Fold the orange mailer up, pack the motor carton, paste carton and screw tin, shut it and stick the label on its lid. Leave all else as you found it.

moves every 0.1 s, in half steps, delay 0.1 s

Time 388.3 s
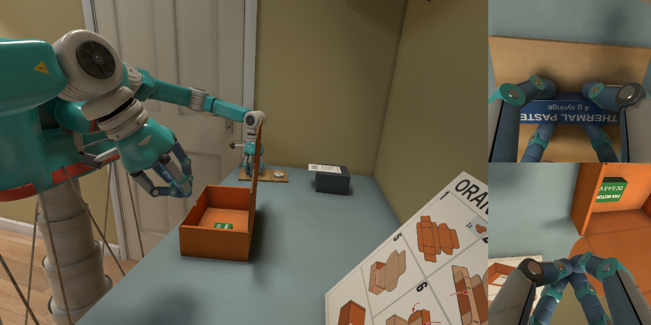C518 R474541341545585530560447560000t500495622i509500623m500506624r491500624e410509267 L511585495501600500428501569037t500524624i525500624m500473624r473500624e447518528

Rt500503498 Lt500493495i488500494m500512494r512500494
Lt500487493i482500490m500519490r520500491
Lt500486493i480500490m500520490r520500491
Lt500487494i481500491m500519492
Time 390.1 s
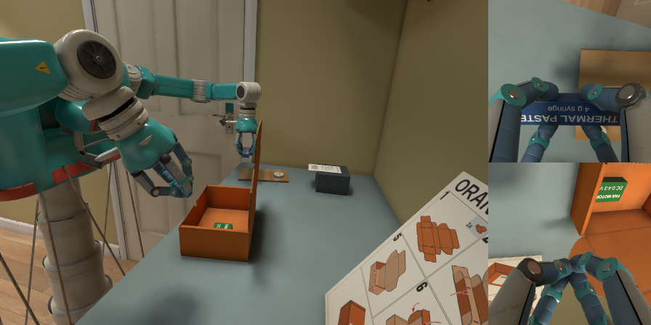C518 R474541341544585529560447560000t500495622i509500623m500506624r491500624e410509267 L502559471500600500431500573034t500522622i523500623m500475622r475500622e452508525

L462496398500506500500
Rm500494497 L463496396498508499500
L462498398497508500500
L467496397499506502500
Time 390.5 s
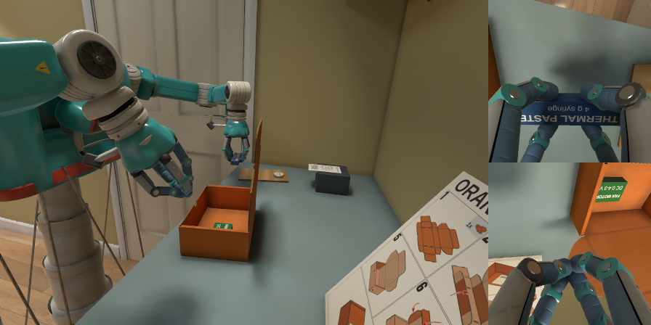C518 R474541341544585529560447560000t500495622i509500623m500506624r491500624e410509267 L493558448500600500435500576034t500522622i523500623m500475622r475500622e460512515

L477496395500504500500
L490498393500504500500
L502498393
L511500393
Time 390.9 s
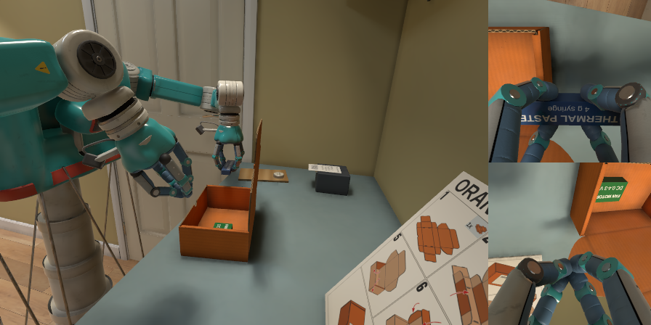C518 R474541341544585529560447560000t500495622i509500623m500506624r491500624e410509267 L489559425499600500438500578034t500522622i523500623m500475622r475500622e468515497

L518502394m499518492
L520520409m499518492
L520546438m499518492
L516568466m499518492
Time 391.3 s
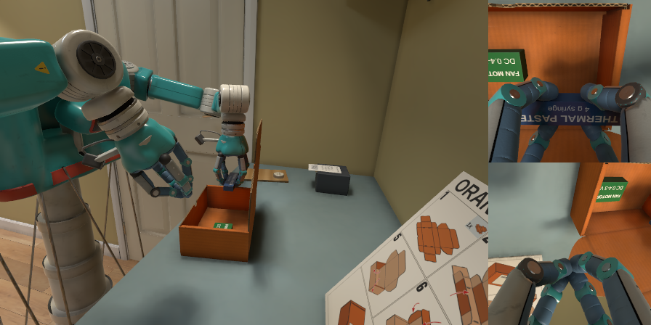C518 R474541341544585529560447560000t500495622i509500623m500506624r491500624e410509267 L493562404499600500438499578034t500522622i523500623m500475622r475500622e472516474

L512580486m499518492
L508578497m498518492
L506566500m498518492
L502556501m498518492
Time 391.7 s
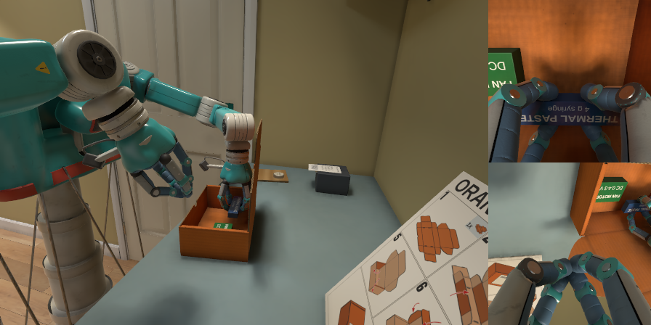C518 R474541341544585529560447560000t500495622i509500623m500506624r491500624e410509267 L496580401499600500438499578034t500522622i523500623m500475622r475500622e470524468

Rt500503498 L500544500m498518492
L497528500m498518492e497508497
L497510500m498518492
Lm498518493
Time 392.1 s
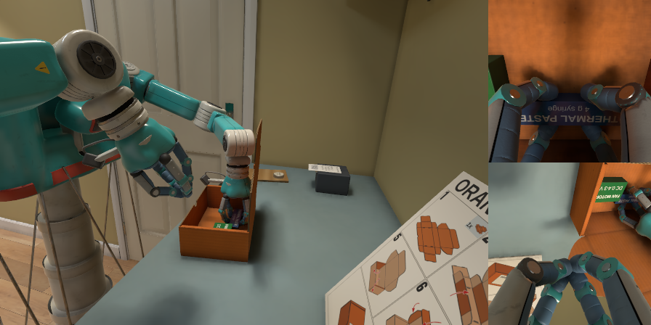C518 R474541341545585529560447560000t500495622i509500623m500506624r491500624e410509267 L496587401500600500438500578033t500522622i523500623m500476622r475500622e469528467

Lm498518493
Lm498518493
Lt500494498i491500497m499509497r509500497
Lt500501500i499500500m500501500r501500500
Lt500502500i501500500m500499500r499500500
Lt500503500i503500500m500497500r497500500
Lt500503500i504500500m500496500r496500500
Lt500503500
Lt500504500i504500500m500496500r496500500
Lm500496501r496500501
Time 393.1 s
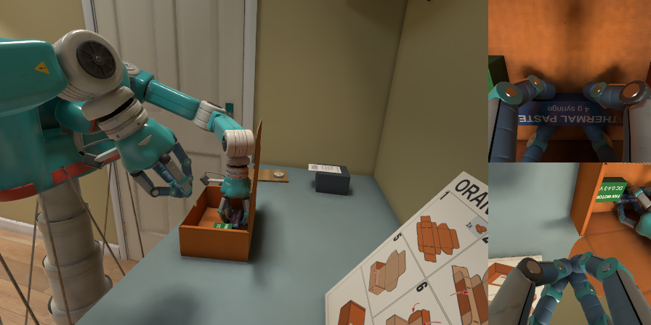C518 R474541341544585530560447560000t500495622i509500623m500506624r491500624e410509267 L496588401500600500438500578040t500526622i526500622m500473622r472500621e469528467

Lt500504501i504500501m500496501r495500501
Li504500501m500496501
Lm500495501
Lt500503501r495500501
L497482503m500495502r495500502
L495442503i503500502
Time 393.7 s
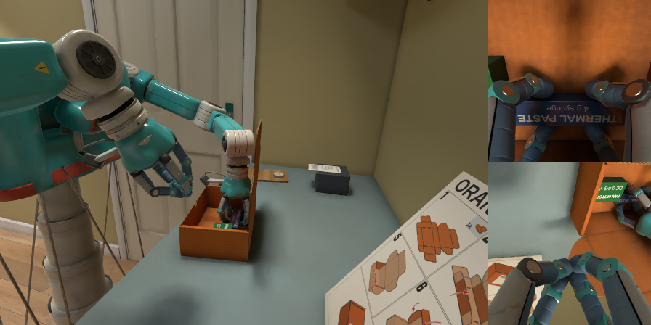C518 R474541341544585530560447560000t500495622i509500623m500506624r491500624e410509267 L496587401500600500438500578045t500528622i529500622m500470622r470500622e469528467

L493408502i501500501m500500501r501500501
L492398501m500502500r503500500
L490406515
L484420539
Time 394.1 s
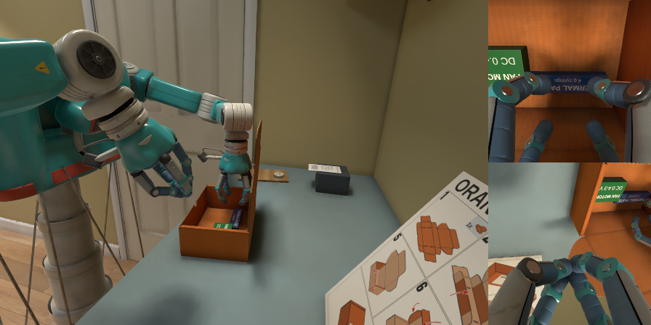C518 R474541341544585530560447560000t500495622i509500623m500506624r491500624e410509267 L495569401500600499438500578048t500530623i531500624m500468623r468500623e471521470

L478444568
L474472591
L479488604
L492492607e474490600
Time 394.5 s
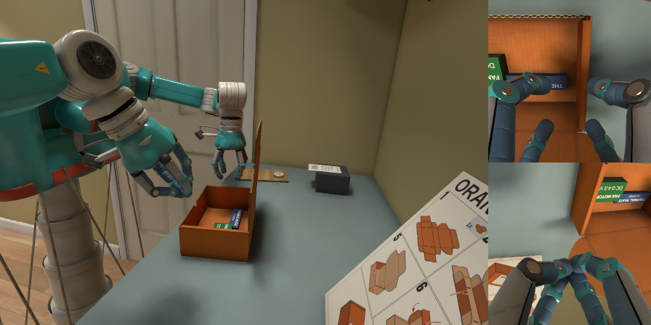C518 R474541341544585530560447560000t500495622i509500623m500506624r491500624e410509267 L490559417500600499438500578048t500530623i531500624m500469623r469500623e471516484

L514496602500498500500e473484586
L538498594500492500500
L556500588502490501500
L572500579502490501500
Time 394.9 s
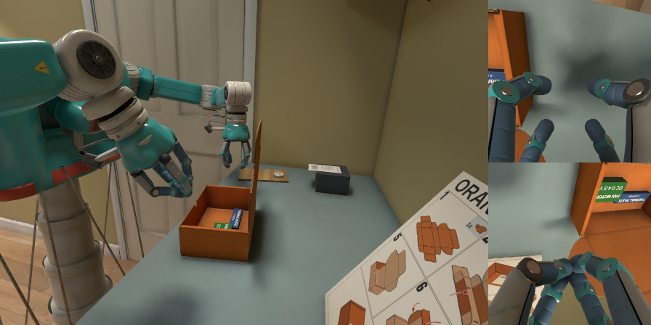C518 R474541341544585530560447560000t500495622i509500623m500506624r491500624e410509267 L496559439500600499435500576048t500530623i531500624m500469623r469500623e466514503

L579502574500490500500
L577502572501490498500
L576502574501488498500
L578502575501486498500
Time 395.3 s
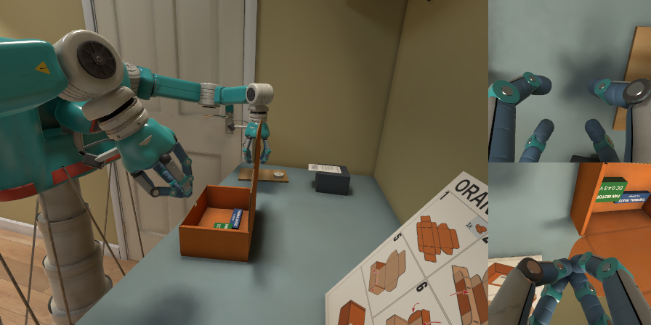C518 R474541341544585529560447560000t500495622i509500623m500506624r491500624e410509267 L513559456499600500429500571048t500530623i531500624m500469623r469500623e464512508

L572508579501490498500
L564516582
L557524587
L546530587
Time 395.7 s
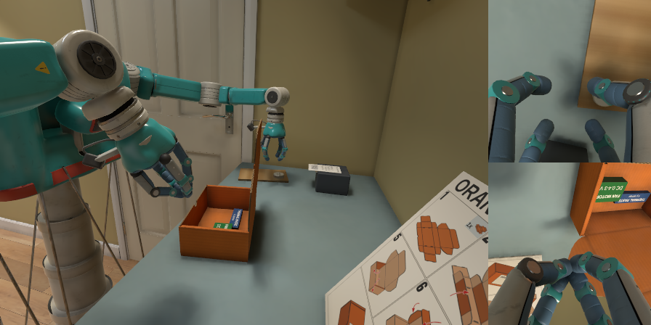C518 R474541341544585529560447560000t500495622i509500623m500506624r491500624e410509267 L529563473499600500425500567048t500530623i531500624m500469623r469500623e464511507

L532526570
L512512535
hold
hold
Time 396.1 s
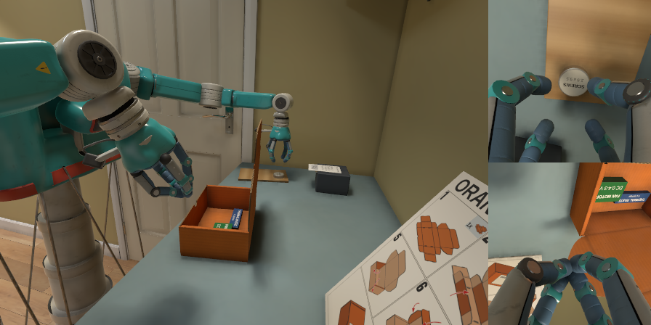C518 R474541341544585529560447560000t500495622i509500623m500506624r491500624e410509267 L535567485500600500425500567048t500530623i531500624m500469623r469500623e465512505

L498496499500498500500
hold
hold
hold
hold
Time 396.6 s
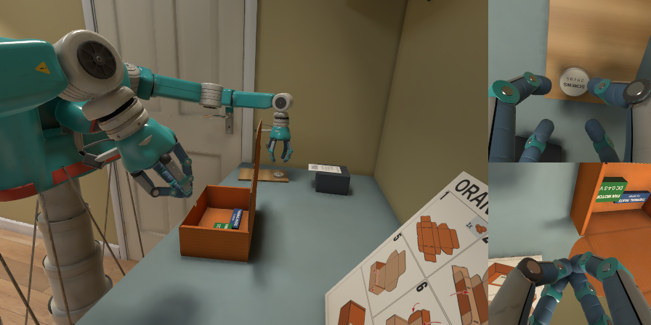C518 R474541341544585529560447560000t500495622i509500623m500506624r491500624e410509267 L535567485500600500425500566048t500530623i531500624m500469623r469500623e465512505

L500496500
hold
L498496499
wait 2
L505528504t500505500i504500500m500496500r496500500
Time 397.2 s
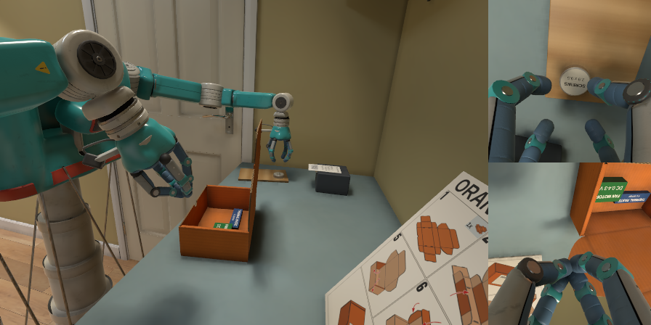C518 R474541341544585529560447560000t500495622i509500623m500506624r491500624e410509267 L535567485500600500425500566048t500530623i531500624m500469623r469500623e465512505

L511558509t500508500i508500500m500492500r492500500
L509562508m500493500
L503554505
R497496500 L500546503
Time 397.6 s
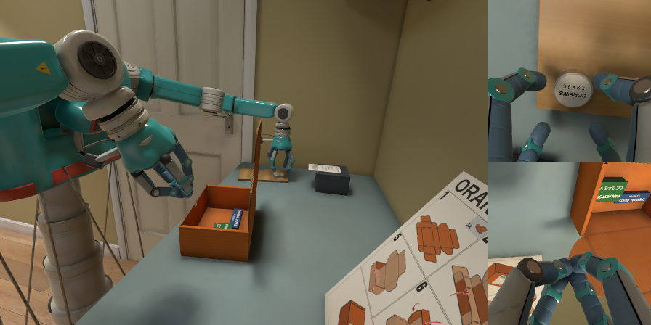C518 R474541341544585529560447560000t500495622i509500623m500506624r491500624e410509267 L537578486499600500425500566061t500537623i537500624m500463623r463500623e466516501

L499540502
L498522499
L497506500
L497502500
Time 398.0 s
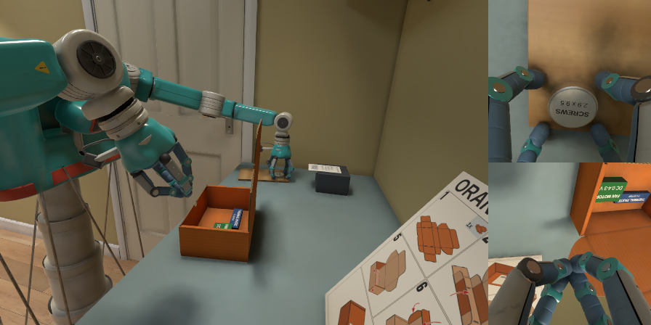C518 R474541341544585530560447560000t500495622i509500623m500506624r491500624e410509267 L537585486500600500425500566062t500538623i538500624m500462623r462500623e466520498

Lm500499500
Lt500496500i495500499m500504500r504500500
Lt500488500i487500499m500512500r512500500
Li488500500
Lt500488500i488500500m500512500r512500500
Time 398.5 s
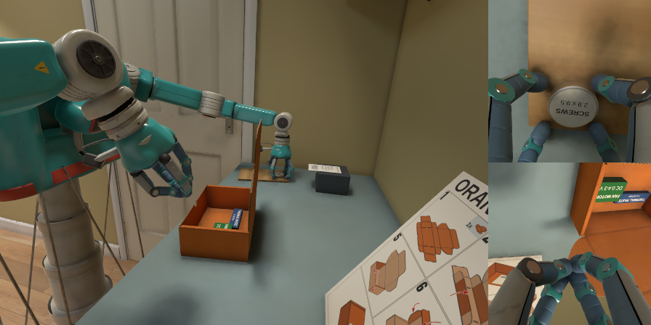C518 R474541341544585530560447560000t500495622i509500623m500506624r491500624e410509267 L537585486500600500425500566051t500531623i532500623m500467623r466500623e466520498

Lt500495500i490500500m500511500r511500500
Lt500501500i498500500m500499500r502500500
Lt500495498i493500497m500508497r507500497
Lt500489495i485500493m500515493r515500493
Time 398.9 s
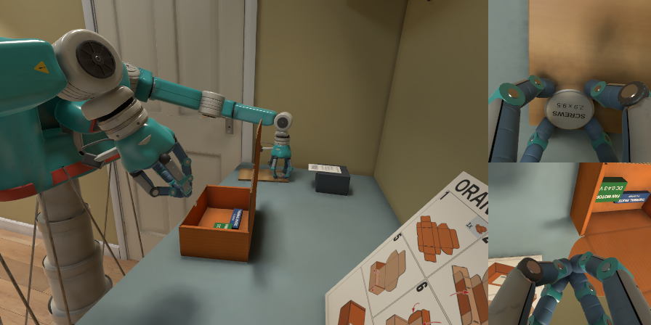C518 R474541341544585530560447560000t500495622i509500623m500506624r491500624e410509267 L537585486500600500425500566042t500527624i526500624m500472624r472500624e466520498

Lt500485494i480500491m500521491r520500491
hold
Rr505500497
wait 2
L497458500
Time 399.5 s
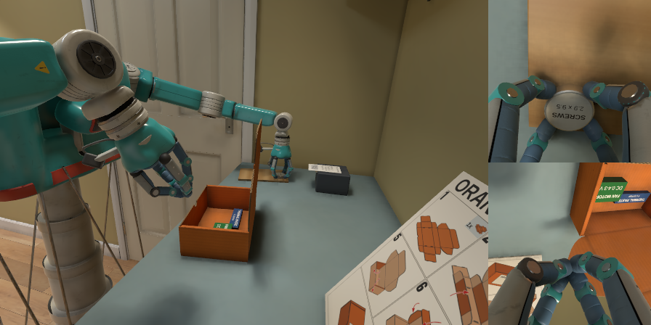C518 R474541341544585530560447560000t500495622i509500623m500506624r491500624e410509267 L537585486500600500425500566038t500525623i525500623m500473622r473500622e466520498

L497416500e499456528
Rt500498501i497500501m500498500r501500501 L496396499
L488400490
Rt500499500i496500500 L469418468500502500500
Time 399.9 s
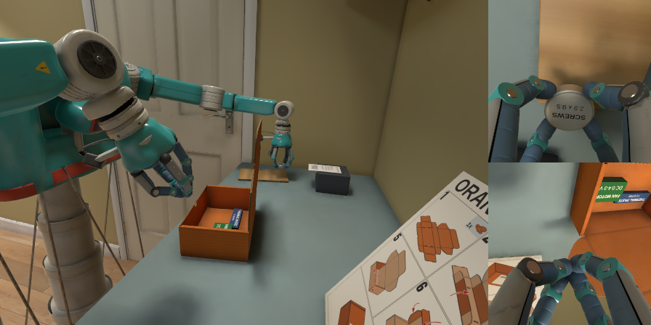C518 R474541341544585530560447560000t500494622i509500624m500506624r491500624e410509267 L537571486500600500425500566038t500525623i525500623m500473622r473500622e466513503

L449440445500506500500
L434466432499508502500
Rt500496500i496500498m500497498r501500499 L426486423499508502500
Rt500501496i487500492m500488492r510500493 L426496420500508500500
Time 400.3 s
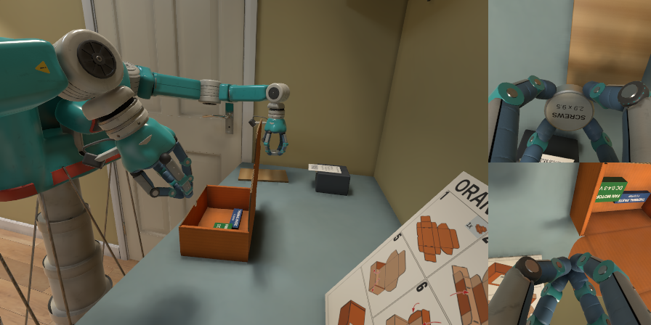C518 R474541341544585530560447560000t500493622i509500625m500506625r490500625e410509267 L527558475500600500427500569038t500525623i525500623m500473622r473500622e463509510

Rt500508492i478500485m500479485r519500486 L425498419500508500500
Rt500513490i474500480m500475480r524500481 L423498418499506502500e502508494
Rt500509494i479500485m500479485r518500487 L425496419499506502500e505502491
Rt500501499i489500493m500489493r508500495 L425496419499508502500e511510478
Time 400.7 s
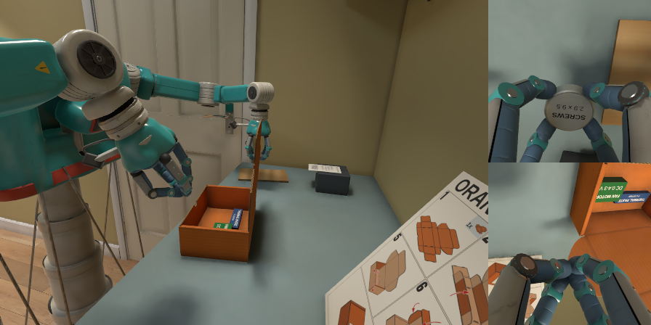C518 R474541341544585530560447560000t500494618i506500623m500504623r493500622e410509267 L511558457500600500431500573038t500525623i525500623m500473622r473500622e462511511

Rt500496502i496500497m500496497r501500499 L425496419499508502500e514514472
L427496416500508500500
Ri495500497 L436496412500508500500
Rt500502499i491500495m500492495r506500496 L447496406
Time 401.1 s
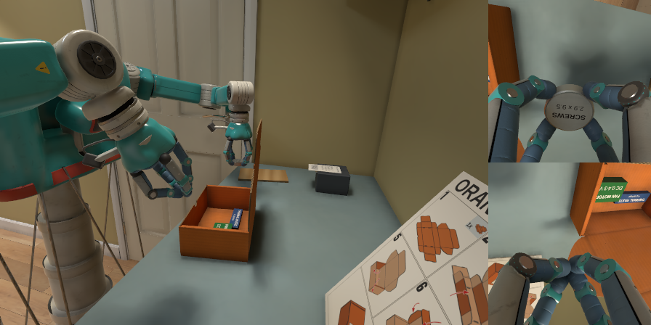C518 R474541341544585529560447560000t500492620i508500623m500505623r491500623e410509267 L494558439500600500436500577038t500525623i525500623m500473622r473500622e465513505

Rt500509496i483500489m500483489r515500490 L456496401
Rt500513492i477500482m500477482r521500484 L467498397
Rt500509495i481500486m500481486r517500488 L476506400
Rt500501499i491500494m500491494r507500496 L487530417500502500500
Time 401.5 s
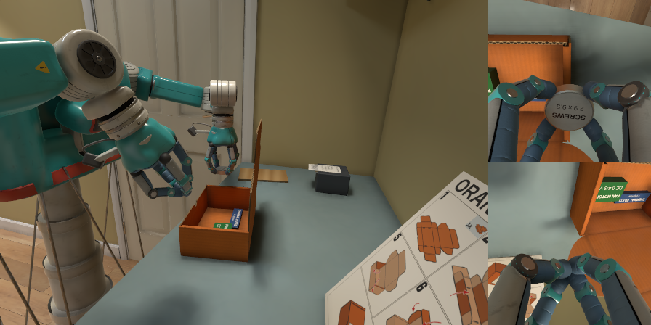C518 R474541341544585529560447560000t500494619i507500622m500504622r493500621e410509267 L484558417500600500437500578038t500525623i525500623m500473622r473500622e471516487

Rt500497502i498500499m500498499r500500501 L494556439
L501574469497500500500
Rt500498501i497500498m500497498 L506580490
Rr502500499 L507574501
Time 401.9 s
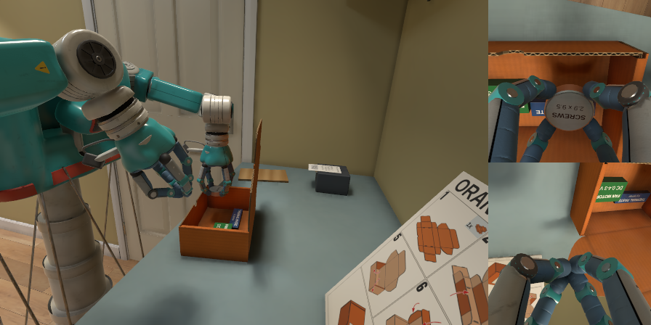C518 R474541341544585529560447560000t500492620i508500623m500506622r491500623e410509267 L483570403499600500438499578038t500525623i525500623m500473622r473500622e471522475

Rt500505497i488500492m500489492r510500493 L504562501
Rt500510493i480500485m500481485r518500486 L500550500
Rt500512492i478500483m500479483r520500484 L500538500
Rt500505497i487500492m500488492r511500493 L499522502
